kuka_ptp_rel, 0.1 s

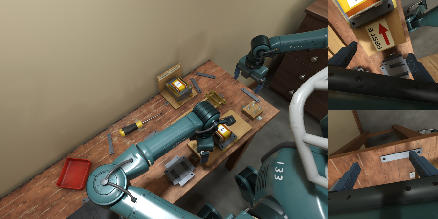R joints 101 63 -110 108 -89 78 -46, 432 -308 39, 0 0 -100, -100 0 0, 104. L joints 96 29 -94 122 -86 86 -34, 334 59 85, 0 0 -100, -80 60 0, 104. Torso joints 291. Base. Camera 143 298 787, 47 -28 -84, -61 -78 -9

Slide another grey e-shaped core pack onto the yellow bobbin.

L: PTP_REL {A1 -0.32, A2 4.42, A3 0.03, A4 1.54, A5 -0.28, A6 0.73, A7 -13.46}
